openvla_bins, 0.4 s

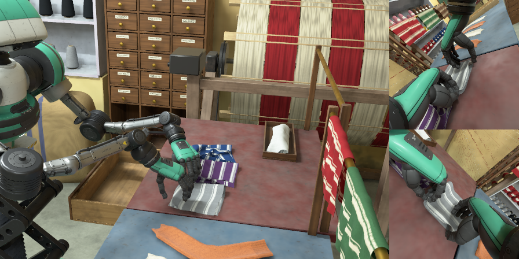R -61 198 1288, 6 92 39, 100 -6 -1, 45, tips 15 17 124, 21 77 125, 4 77 125, -12 78 122, -28 80 109. L -36 172 1383, 9 98 15, -44 -10 89, 0, tips 16 -43 122, 21 -57 125, 4 -55 124, -13 -53 122, -28 -55 109. Base. Camera 1513, 3 -92 -39

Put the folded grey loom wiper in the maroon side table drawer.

128 130 132 128 129 128 127 128 128 128 128 128 128 128 128 128 128 128 128 128 128 128 128 128 128 128 128 128 0 128 128 128 128 128 128 128 128 128 128 128 128 128 128 128 128 128 128
